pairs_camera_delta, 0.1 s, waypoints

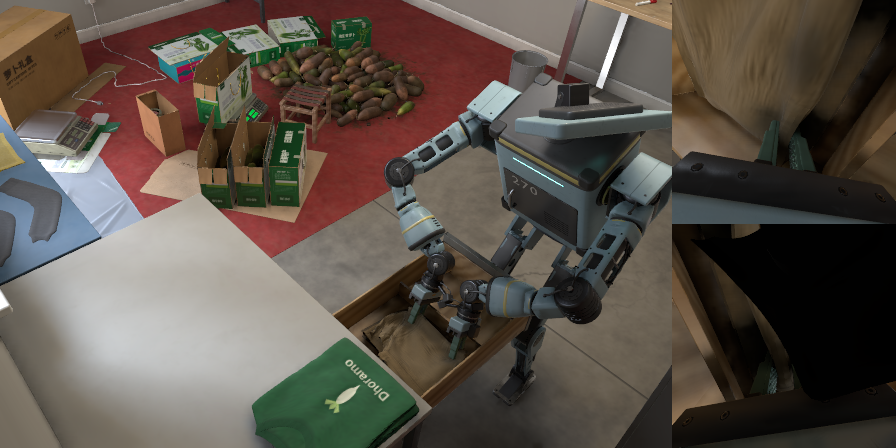R 251 304 1922, -35 88 32, -66 1 -75, 19. L 360 394 1824, -25 94 24, 65 -2 76, 15. Base. Camera 1558, 2 -74 -68

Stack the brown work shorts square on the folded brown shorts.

R: position x=+0 y=-4 z=-1 rotation rx=+0.3 ry=+0.0 rz=+0.1 grip=+18 | L: position x=+2 y=-4 z=-1 rotation rx=+0.2 ry=+0.1 rz=-0.3 grip=+21 | base forward=+0 left=+0 turn_left=+0.0
